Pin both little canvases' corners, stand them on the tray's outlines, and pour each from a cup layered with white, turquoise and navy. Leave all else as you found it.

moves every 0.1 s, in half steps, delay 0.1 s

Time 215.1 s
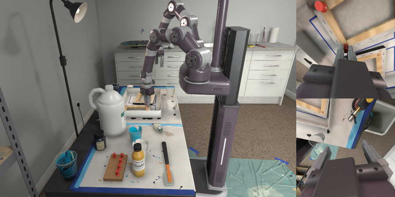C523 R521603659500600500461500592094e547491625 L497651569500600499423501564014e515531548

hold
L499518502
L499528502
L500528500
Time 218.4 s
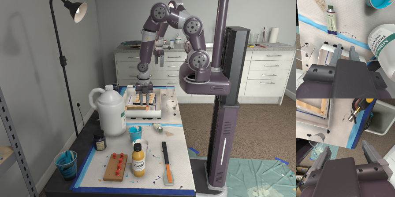C523 R521603659500600500461500592094e547491625 L493621505500600502402501479025e515499503

L475498375497448498500
L470506375497450498500
L468512375496450500500
L463518375496448500500
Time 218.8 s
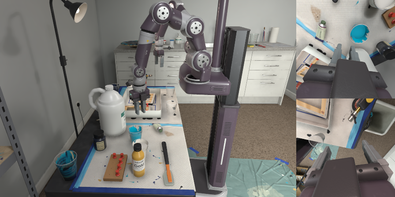C523 R521603659500600500461500592094e547491625 L488621478501600502418502443025e514499485

L459522375497450501500
L459528375497450501500
L458532376497450501500
L457532378497452501500
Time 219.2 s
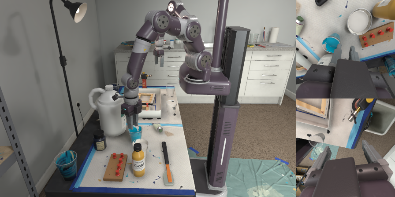C523 R521603659500600500461500592094e547491625 L479627447500600502449502414025e509510464

L457532378496452500500
L457534378496452500500
L459538382497452501500
L469556397497462501500
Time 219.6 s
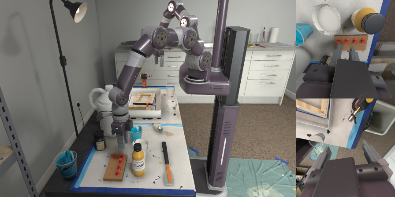C523 R521603659500600500461500592094e547491625 L470634421500600502483502401025e506526450

L480572420497474501500
L489566452497484501500
L496548479
L499526495
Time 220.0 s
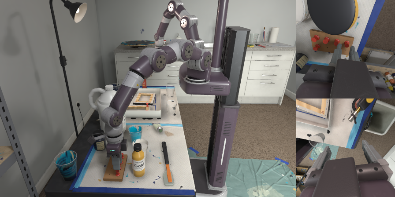C523 R521603659500600500461500592094e547491625 L467646409501600502496502400025e505541443

L498510499
hold
hold
L492508502
L487514502499500502500
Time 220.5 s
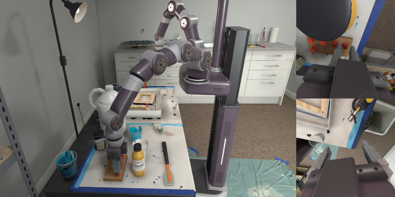C523 R521603659500600500461500592094e547491625 L467648408500600501496501400025e505544443

L490522501
L496528500
L497528501
L497522501
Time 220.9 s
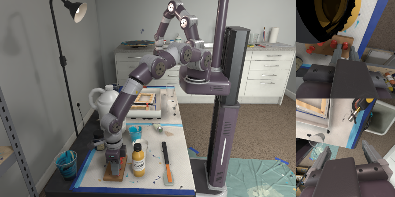C523 R521603659500600500461500592094e547491625 L466653408500600501496501400025e504550443

L499512502
hold
L501502503498500499500
L499502502498500499475
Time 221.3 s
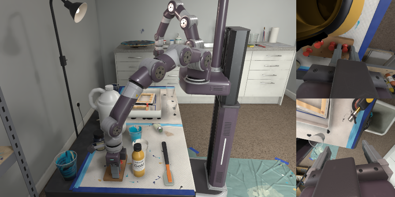C523 R521603659500600500461500592094e547491625 L466655408499600501496500400025e504551443

hold
hold
hold
L499500502
L498486503
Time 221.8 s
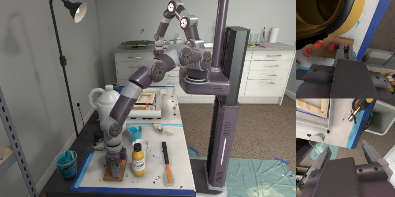C523 R521603659500600500461500592094e547491625 L465655408500600500496500400014e504551443

L499466506
L500442519
L502428536500504500500
L511432560501514498500
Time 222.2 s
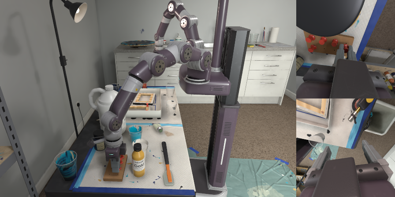C523 R521603659500600500461500592094e547491625 L466645411499600499496499400014e504538445

L520444582501524498500
L528456594501530498500
L532468599502534497500
L531474600501538498500
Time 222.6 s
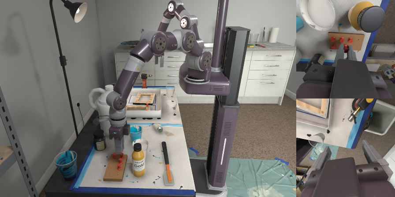C523 R521603659500600500461500592094e547491625 L470634425499600499480499402014e506523453

L531474600501538498500
L532472601503538499500
L532474601503538499500
L532474601501536498500
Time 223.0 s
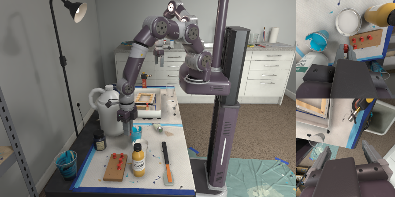C523 R521603659500600500461500592094e547491625 L477627447499600499454499411014e509510465

L532474601501536498500
L531474603502538497500
L529476604502538497500
L523480605501538498500
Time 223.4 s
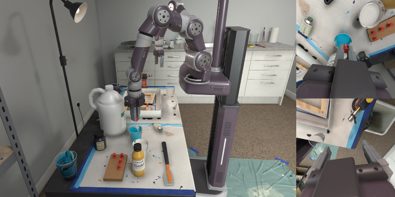C523 R521603659500600500461500592094e547491625 L484621468499600499431499428014e513501479

L518484606503536499500
L509488608503534499500
L503494611503534499500
L494500611503534499500
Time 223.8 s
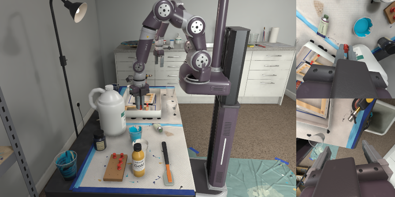C523 R521603659500600500461500592094e547491625 L488617491499600499414499449014e517496493

L485504610503532499500
L477510608501528498500
L468516607503526499500
L459522603503524499500
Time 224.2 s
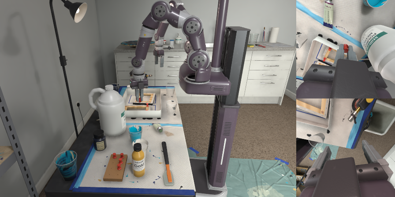C523 R521603659500600500461500592094e547491625 L486617514500600499404500470014e516498507

L455528599503520499500
L448532595502518501500
L444532592502518501500
L444534592502516501500
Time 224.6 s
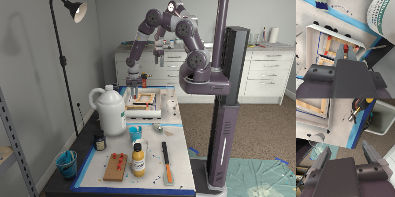C523 R521603659500600500461500592094e547491625 L476622534500600500401500486014e509506519

L445536591502516501500
L446542589502516501500
L449550584502516501500
L459566571502512501500
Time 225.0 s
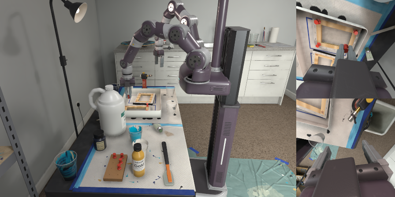C523 R521603659500600500461500592094e547491625 L463631556501600499400501500014e502525533

L470578557
L483570539
L491550523501502503500
L496528511
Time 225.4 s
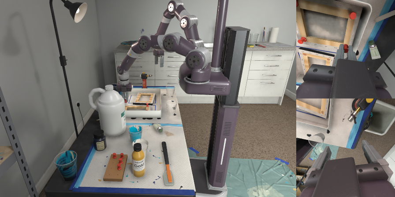C523 R521603659500600500461500592094e547491625 L458644565501600500400501503014e499539537

hold
hold
hold
L499504506
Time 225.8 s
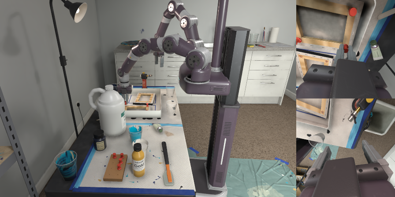C523 R521603659500600500461500592094e547491625 L458647566500600500400500504014e499542538

L497506512
L496508519
L497510521
L496512519
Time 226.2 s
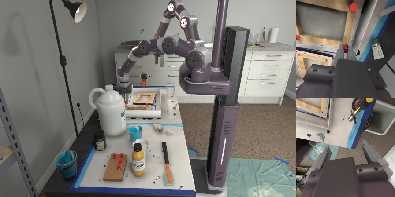C523 R521603659500600500461500592094e547491625 L458648569500600500400500504014e499544539

L496512511
hold
hold
hold
L501504503
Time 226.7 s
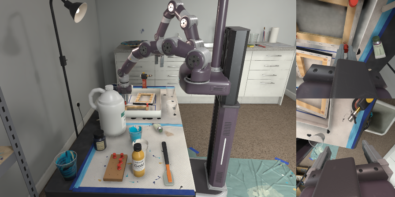C523 R521603659500600500461500592094e547491625 L457649571500600500400500504014e499547540

L501506503
L499508502
L499508502
L499508502
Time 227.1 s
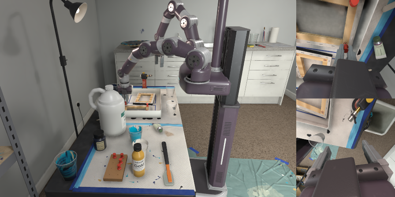C523 R521603659500600500461500592094e547491625 L457650571500600500400500504014e499547540

L498508503
L496510502
L497512501
L499518502
